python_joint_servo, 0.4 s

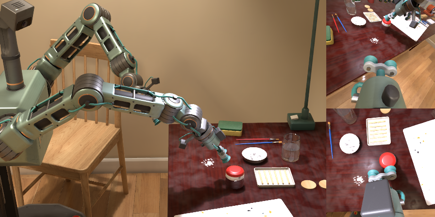R joints 128 6 10 62 9 -30 -20, 798 -256 100, 59 4 -81, 16 -98 7, 40. L joints 138 12 48 109 15 11 150, 587 -46 124, 60 -56 -57, -67 -75 3, 40. Torso joints 412. Camera 639 -1799 1094, -2 88 -46, 100 1 -3
right.servo_j([2.239, 0.108, 0.173, 1.090, 0.158, -0.515, -0.357])
right.gripper.move(0.040)
left.servo_j([2.410, 0.208, 0.832, 1.911, 0.254, 0.196, 2.615])
left.gripper.move(0.040)
torso.move(0.412)

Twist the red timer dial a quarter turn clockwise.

right.servo_j([2.123, 0.023, 0.117, 0.848, 0.214, -0.776, -0.359])
right.gripper.move(0.000)
left.servo_j([2.410, 0.207, 0.832, 1.910, 0.254, 0.196, 2.614])
